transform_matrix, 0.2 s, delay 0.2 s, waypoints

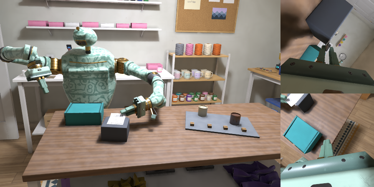R 594 -194 187, 37 35 -86, 67 -74 -2, 0. L 688 186 86, 27 -94 -21, 39 -10 92, 13. Base. Camera 1703 80 528, -93 18 -31, 18 98 2
right matrix: 0.645 0.670 0.368 0.594 0.569 -0.742 0.353 -0.194 0.510 -0.018 -0.860 0.187; gripper: 0.000
left matrix: 0.881 0.390 0.267 0.688 0.328 -0.096 -0.940 0.186 -0.341 0.916 -0.213 0.086; gripper: 0.013
base: 0.000 0.000 0.000

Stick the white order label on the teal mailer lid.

right matrix: 0.640 0.670 0.376 0.594 0.571 -0.742 0.351 -0.193 0.514 -0.010 -0.858 0.187
left matrix: 0.880 0.394 0.263 0.689 0.325 -0.098 -0.941 0.188 -0.345 0.914 -0.214 0.086; gripper: 0.007
